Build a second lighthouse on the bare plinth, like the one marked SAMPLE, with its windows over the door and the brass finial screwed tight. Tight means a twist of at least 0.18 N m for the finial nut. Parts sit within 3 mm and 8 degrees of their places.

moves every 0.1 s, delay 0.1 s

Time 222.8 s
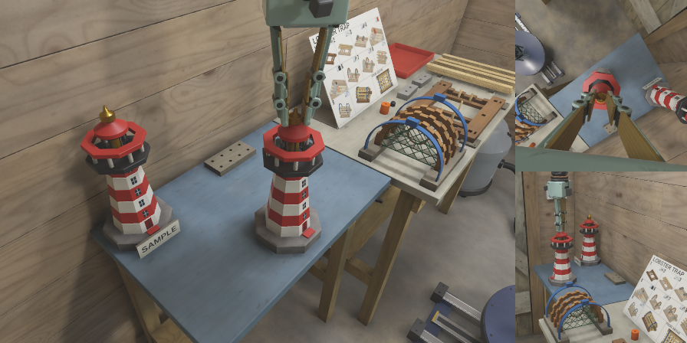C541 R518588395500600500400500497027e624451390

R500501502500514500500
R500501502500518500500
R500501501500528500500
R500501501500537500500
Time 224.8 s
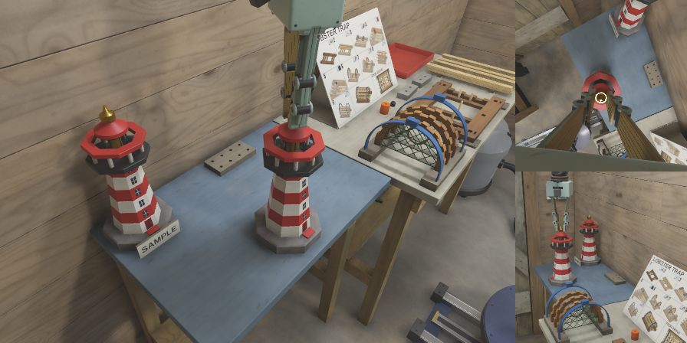C541 R518588395500600500477500597027e624451390

hold
R500500501500499500500
R500499500500497500500
R500500500500484500500
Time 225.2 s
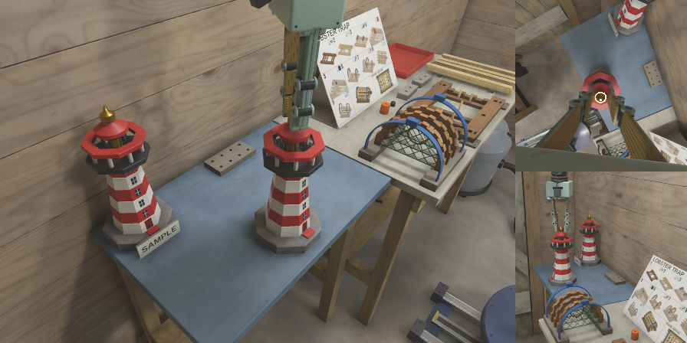C541 R518588395500600500476499597037e624451390

R500500500500469500500
R500500500500460500500
R500500500500458500500
R500500500500458500500
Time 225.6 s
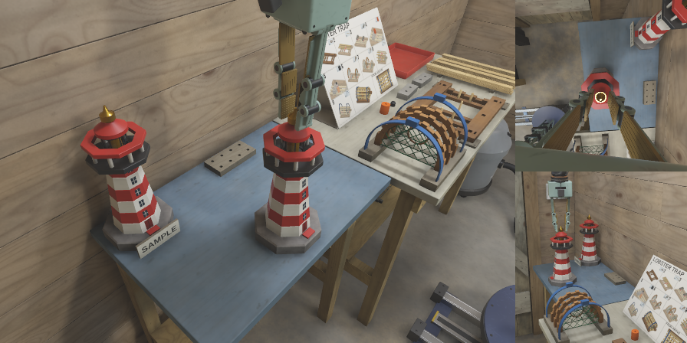C541 R518588395500600500437499578037e624451390

R500500500500459499500
R500500500500458499500
R500500500500458500500
R500500500500458500500
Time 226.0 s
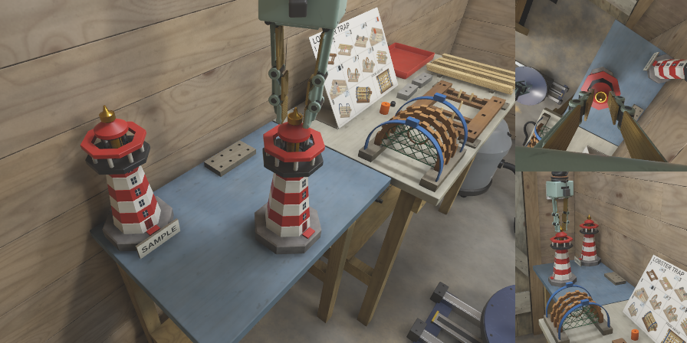C541 R518588395500600500404500528037e624451390

R500500500500458500500
R499501500500458500500
R500500500500458500500
R501499500500459500500
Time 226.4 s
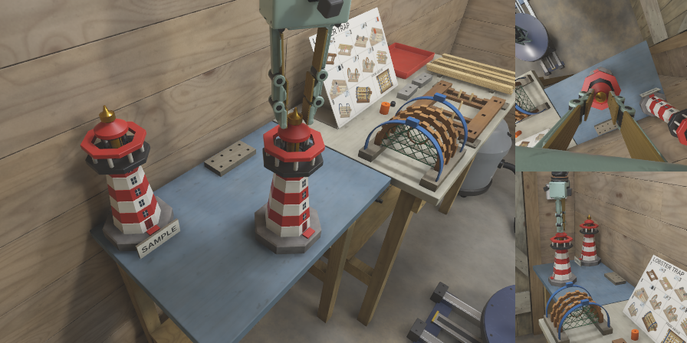C541 R518588395500600500405500468037e624451390

R500500500500459500500
R500500500500458500500
R500500500500458500500
R500500500501458500500
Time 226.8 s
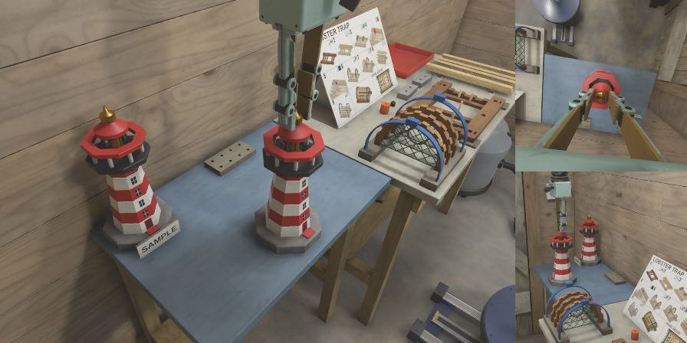C541 R518588395500600500440500420037e624451390

R500500500501458500500
R500500500500458500500
R500500500500459499500
R500500500500459499500
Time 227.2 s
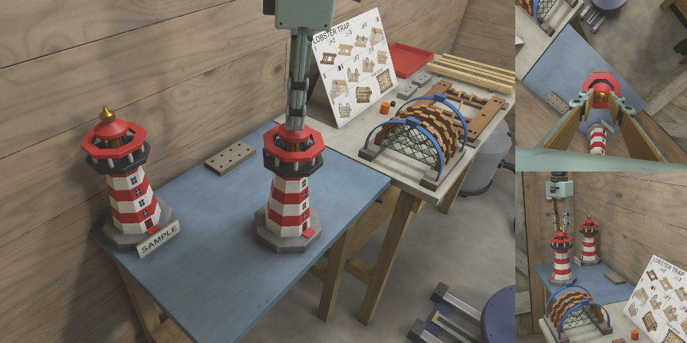C541 R518588395500600500496500400037e624451390

R500500499500458500500
R500500501500458500500
R500500501500458500500
R499501500500458500500
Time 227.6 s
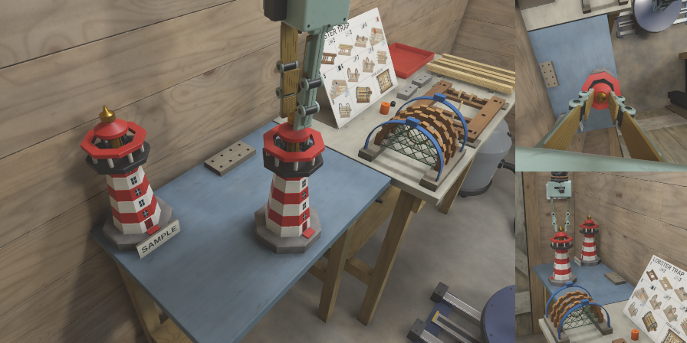C541 R518588395500600500553500415037e624451390

R500499500500458500500
R500499500500458500500
R500500500500458500500
R500500500500459500500
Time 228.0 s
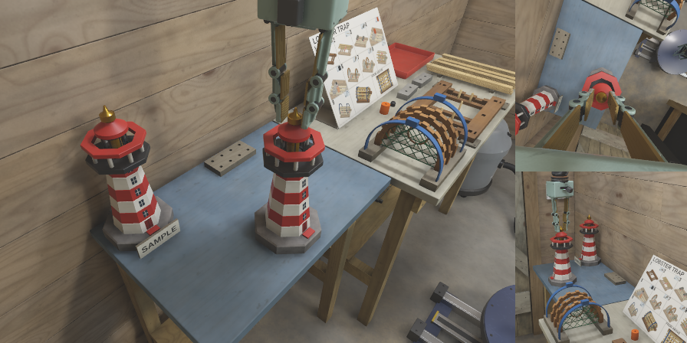C541 R518588395500600500592500461037e624451390

R500500500500459500500
R500501500500458500500
R500500500500458500500
R500500500500458500500
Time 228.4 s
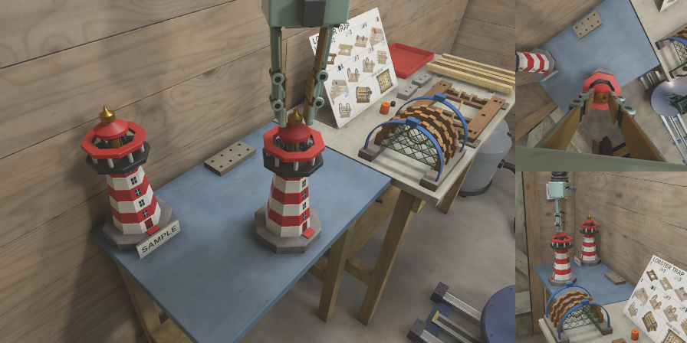C541 R518588395500600500598500520037e624451390

R500500500500458500500
R500500500500458500500
R500500500500459500500
R500500500500467500500
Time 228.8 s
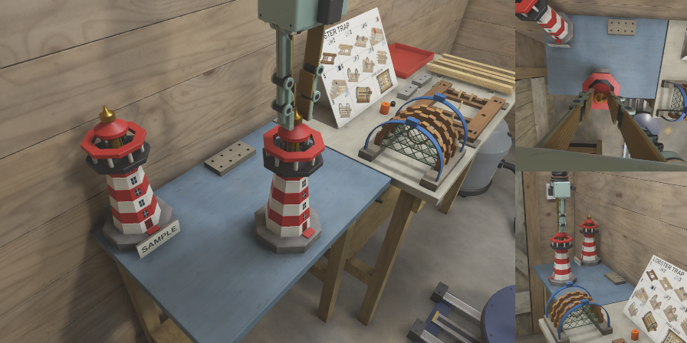C541 R518588395500600500570500572037e624451390

R500500500500483500500
hold
hold
R500500500500501500463
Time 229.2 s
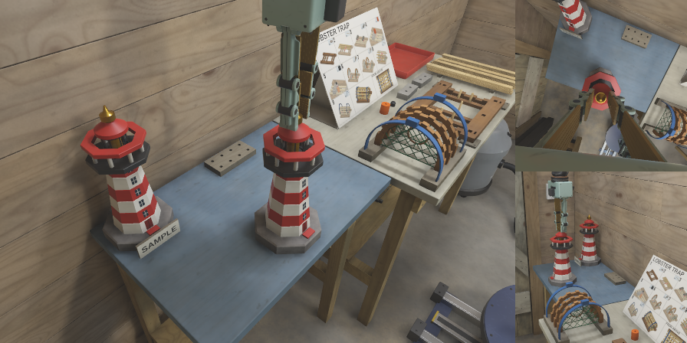C541 R518588395500600500552500586037e624451390

hold
hold
hold
hold
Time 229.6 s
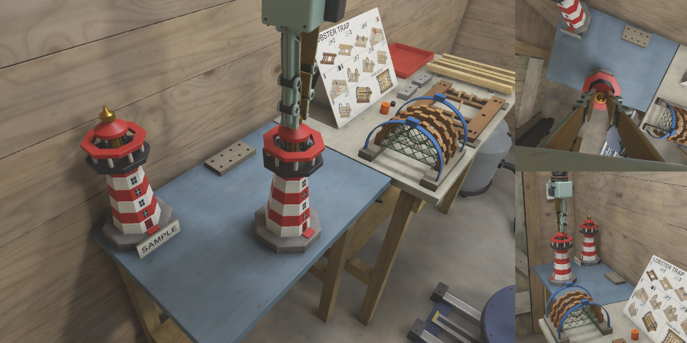C541 R518588395500600500552500585027e624451390

hold
R500500500500503500500
R500500500500517500500
R500500500500532500500
R500500500500540500500
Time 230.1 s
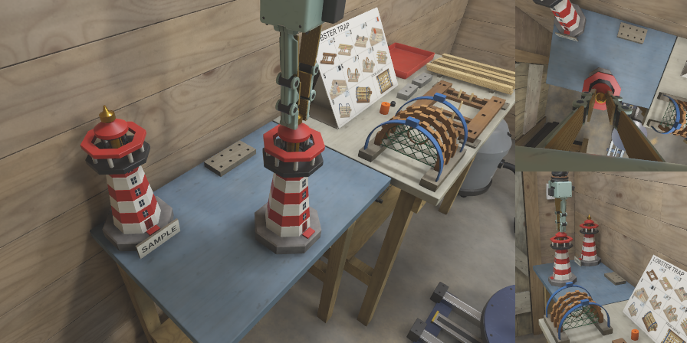C541 R518588395500600500565500576026e624451390

R500500500500542500500
R500500500500542500500
R500500500500542500500
R500500500500542500500
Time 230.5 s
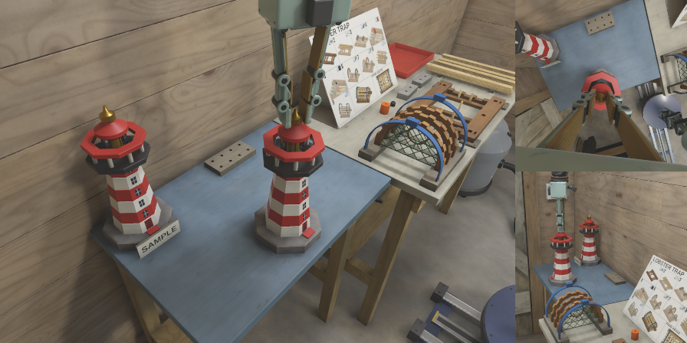C541 R518588395500600500596500526026e624451390

R500500500500542500500
R500500500500542500500
R500500500500542500500
R499500500500535500500
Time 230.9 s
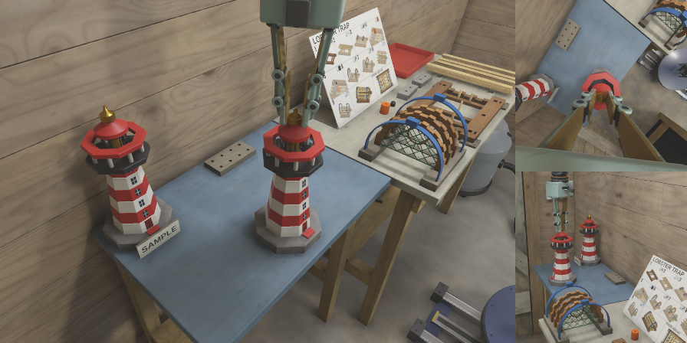C541 R518588395500600500594500466026e624451390

R499500500500524500500
R499500500500517500500
R499500500500514500500
R499500500500514500500
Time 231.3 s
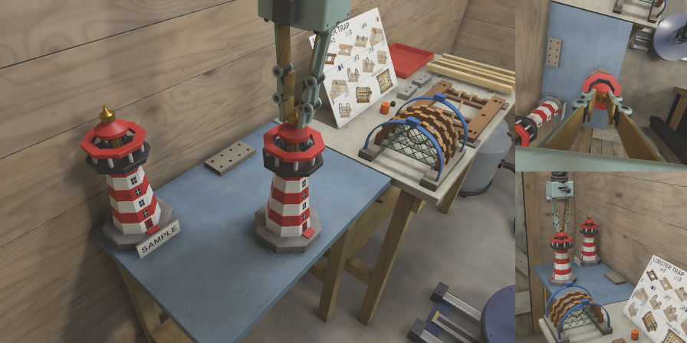C541 R518588395500600500577500436026e624451390

R499500500500514500500
R499500500500514500500
R499500500500515500500
R499500500500523501500
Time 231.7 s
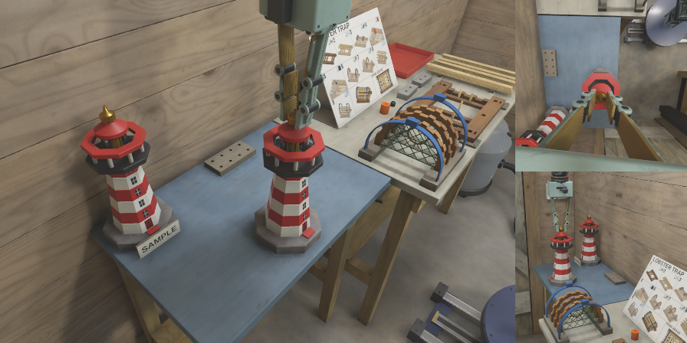C541 R518588395500600500563500422026e624451390

R499500500500534501500
R499500500500540500500
R499500500500542500500
R499500500500542500500
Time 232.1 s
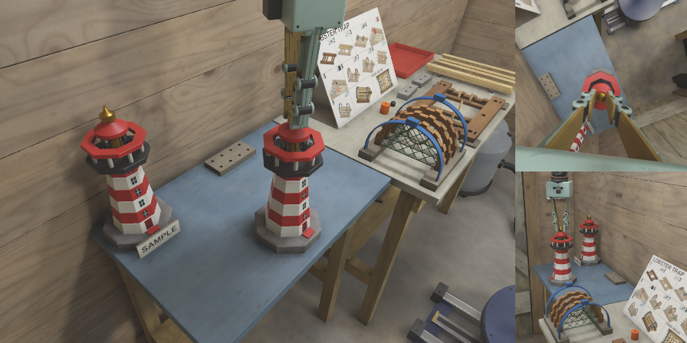C541 R518588395500600500519500402026e624451390

R499500501500542501500
R499500501500542501500
R499500501500542501500
R499500501500542500500
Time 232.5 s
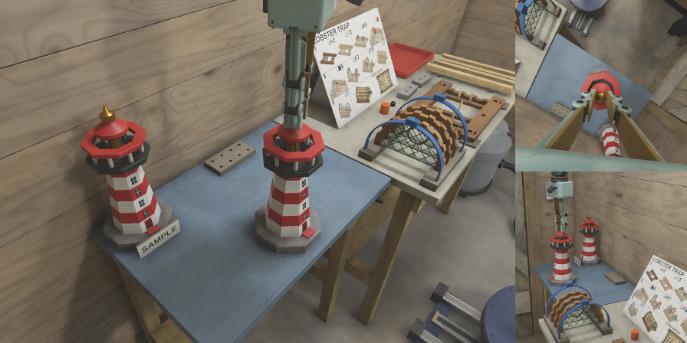C541 R518588395500600500459500409026e624451390

R499500501500542500500
R499500501500542500500
R500500501501542500500
R500500501500542500500
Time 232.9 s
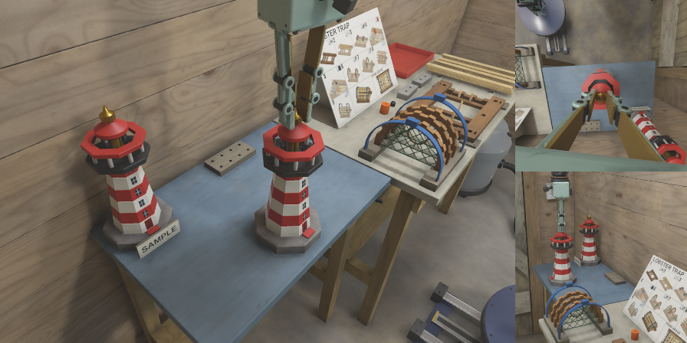C541 R518588395500600500415500448026e623451390

R500500501500542501500
R500500501500541500500
R500500501501542500500
R500500501500542500500
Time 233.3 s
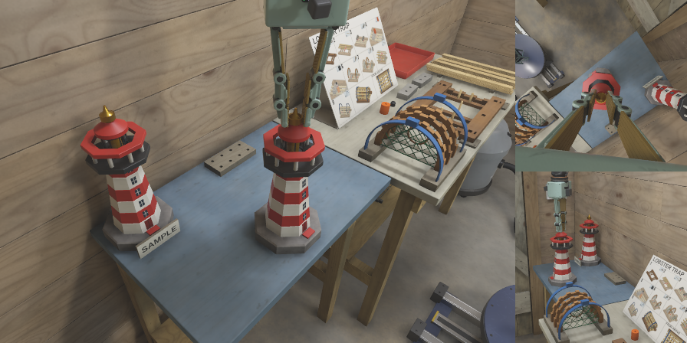C541 R518589395500600500400500505026e624451390

R500500501500542500500
R500500502500542500500
R500500501501542500500
R500500501501539500500
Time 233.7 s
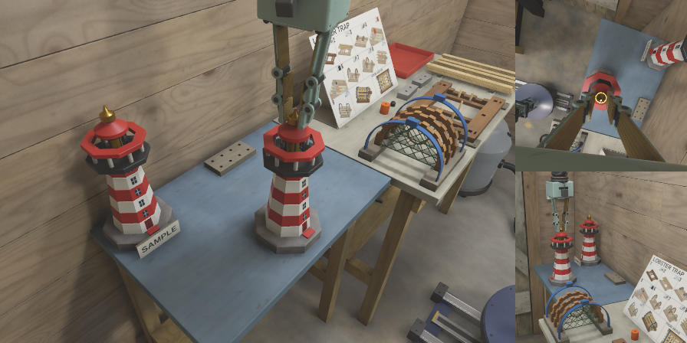C541 R518589395500600500421500562026e623451390

R500500501500530500500
R500500501500520500500
R500500501500515501500
R500500501501514500500
